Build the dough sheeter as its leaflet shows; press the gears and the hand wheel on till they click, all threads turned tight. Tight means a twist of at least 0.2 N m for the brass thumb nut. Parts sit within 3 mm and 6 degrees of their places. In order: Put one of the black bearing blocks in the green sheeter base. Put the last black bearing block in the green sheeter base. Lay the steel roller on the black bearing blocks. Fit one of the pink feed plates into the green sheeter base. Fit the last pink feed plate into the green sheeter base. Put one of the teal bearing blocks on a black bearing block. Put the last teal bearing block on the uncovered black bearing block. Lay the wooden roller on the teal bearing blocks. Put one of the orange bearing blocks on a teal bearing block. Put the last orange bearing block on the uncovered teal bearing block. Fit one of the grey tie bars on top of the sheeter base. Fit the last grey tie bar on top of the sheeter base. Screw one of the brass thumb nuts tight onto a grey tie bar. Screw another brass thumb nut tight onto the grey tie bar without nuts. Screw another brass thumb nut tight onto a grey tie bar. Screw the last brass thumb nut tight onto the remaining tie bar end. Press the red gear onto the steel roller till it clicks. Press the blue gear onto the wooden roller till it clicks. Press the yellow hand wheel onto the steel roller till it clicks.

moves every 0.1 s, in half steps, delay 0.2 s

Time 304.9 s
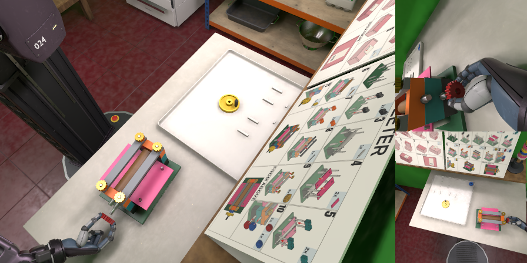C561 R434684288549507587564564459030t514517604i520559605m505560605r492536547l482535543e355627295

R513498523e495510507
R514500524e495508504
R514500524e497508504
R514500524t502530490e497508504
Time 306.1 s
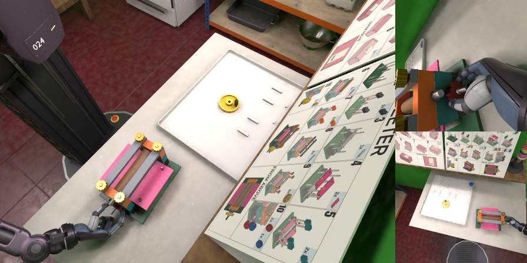C561 R438684296550507586564564458029t512517604i521558605m505559605r492536547l482535543e352631298

R503498507
R499498498
R494498492e501512506
R496498491
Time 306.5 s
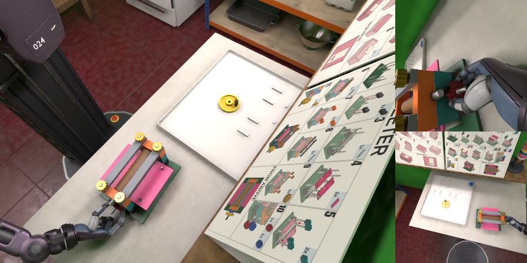C561 R438684296549507587564565458029t513517604i522558605m505559605r492536547l482535543e353631298

hold
R498498496
hold
hold
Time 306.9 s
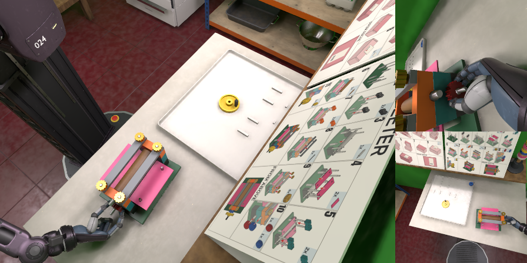C561 R438684295549507587564564459029t511517604i522558605m506560605r492536547l482535543e352633299

Rt503522494i497490497m499489496
Rt500499500i500499500m500499500
Rt500498500i500502500m500502500
Rt500496500i501504500m501504500
Rt501491499i500510499m500510499r500500501l500500501
Rt501489499i499513499m500514499r500500503l501497503
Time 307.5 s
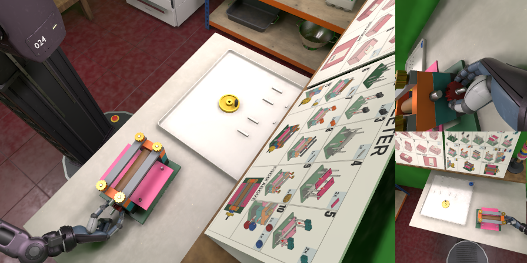C561 R438684295549507587564564458034t511514604i523560605m505562606r492536547l482535543e352633299

Rt501493500i498509500m500508500r500499503l500499503
Rt501499500m500502500r500498506l500498505
Rt500502501i498500501
Rm500498500r500500503l501499503
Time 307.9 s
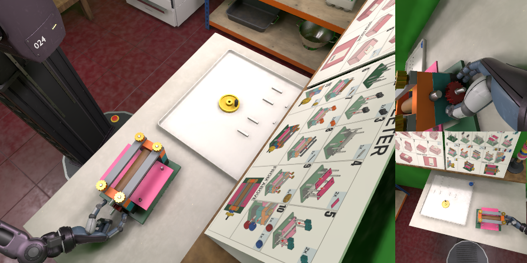C561 R437684295549507587564564458054t513506604i521572605m506573605r492535552l482533547e352633299

R494500492r500499502l501500502
R482498473r500500501e502508504
R475492459491500500500e495504503
R474482455479500502500r500500501e483488497
